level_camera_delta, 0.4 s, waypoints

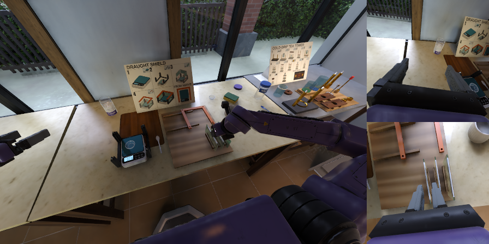R 156 475 343, -12 91 40, 96 0 29, 23. L -555 362 255, -6 42 90, 100 -1 7, 94. Base. Head -16 49. Camera 593, 0 75 66, 100 0 0

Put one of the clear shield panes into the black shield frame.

R492554524501501501500 E501499
